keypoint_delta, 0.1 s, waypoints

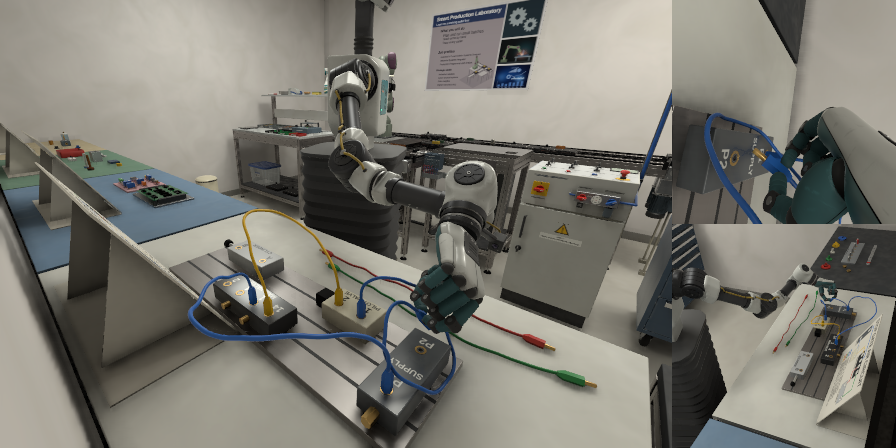R 114 285 346, -68 72 -15, 21 0 -98, 2, tips 22 34 107, 19 56 108, 6 45 63, -10 43 56, -22 42 51. Base. Camera 385, 0 38 92, 100 0 0

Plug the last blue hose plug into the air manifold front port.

R495503498501500498500500507t500513493i502489494m500500500r501500499l501500500 B501500500
